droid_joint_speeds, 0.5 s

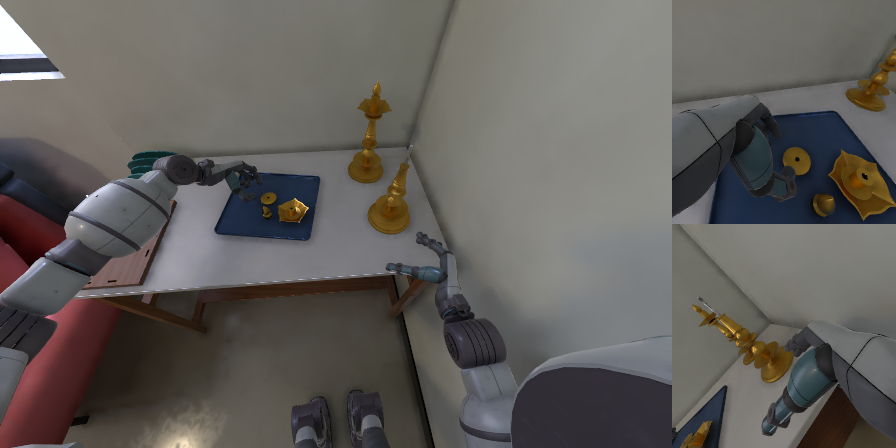R joints -22 8 8 140 4 -27 88, 438 -248 89, 74 57 -35, 58 -81 -8, 119, tips 21 -14 152, 30 130 154, 6 130 155. L joints 60 46 -46 87 80 -49 22, 772 197 52, -17 -56 -81, -98 18 8, 36, tips 22 -19 141, 23 -97 142, 9 -54 93. Torso joints 494. Camera 178 -10 649, 56 -8 -82, -13 -99 0

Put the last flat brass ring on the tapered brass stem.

[0.00, 0.00, 0.00, 0.00, 0.00, 0.00, 0.00, 0.00, 0.000, 0.000, 0.000, 0.000, 0.000, 0.000, 0.000, 0.000, 0.000, -0.07, -0.08, -0.04, 0.00, -0.12, 0.09, 0.06, 0.70, 0.000, 0.000, 0.000, 0.000, 0.000, 0.000, 0.000, 0.000, 0.000, 0.000]
